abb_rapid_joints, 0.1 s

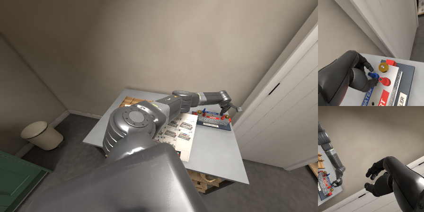R joints 100 43 -69 95 -53 46 133, 481 -30 582, 38 55 -74, -9 82 56, 14, tips 15 32 124, 24 61 126, 6 61 125, -10 40 66, -21 39 60. L joints 62 33 -66 41 53 -40 24, 680 383 99, 5 1 -100, -98 -18 -5, 10, tips 16 -29 124, 16 -64 125, 7 -44 67, -10 -41 62, -22 -40 54. Torso joints 365. Base. Head 67 44. Camera 27 76 701, 27 66 -70, 92 -39 -1
T_ROB_R: MoveAbsJ [100.1,43.5,-69.2,94.9,-52.6,45.6,132.9], vmax, fine, tool0;
T_ROB_R: g_MoveTo 13.8;
T_ROB_R: Set_thumb [15.3,32.4,124.4];
T_ROB_R: Set_index [24.2,60.9,125.8];
T_ROB_R: Set_middle [6.2,61.5,125.0];
T_ROB_R: Set_ring [-9.9,40.5,65.9];
T_ROB_R: Set_little [-21.0,38.8,59.8];
T_ROB_L: MoveAbsJ [62.4,32.7,-65.7,40.6,52.7,-39.8,24.4], vmax, fine, tool0;
T_ROB_L: g_MoveTo 9.9;
T_ROB_L: Set_thumb [15.6,-29.3,124.0];
T_ROB_L: Set_index [15.6,-64.1,125.2];
T_ROB_L: Set_middle [6.6,-44.4,66.6];
T_ROB_L: Set_ring [-10.3,-41.3,61.6];
T_ROB_L: Set_little [-21.6,-39.7,54.4];
Set_torso [365.5];
Set_base [0.0,0.0,0.0];
Set_head [67.1,44.4];

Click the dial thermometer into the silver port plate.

T_ROB_R: Set_thumb [15.3,32.5,124.4];
T_ROB_R: Set_ring [-10.0,40.7,66.1];
T_ROB_R: Set_little [-20.7,38.8,59.8];
T_ROB_L: MoveAbsJ [63.9,34.5,-65.2,44.1,52.4,-43.0,25.3], vmax, fine, tool0;
T_ROB_L: g_MoveTo 9.5;
T_ROB_L: Set_thumb [14.6,-29.2,123.9];
T_ROB_L: Set_index [14.7,-64.1,125.9];
T_ROB_L: Set_middle [6.6,-43.3,72.6];
T_ROB_L: Set_ring [-10.3,-41.6,63.0];
T_ROB_L: Set_little [-21.0,-39.2,58.3];
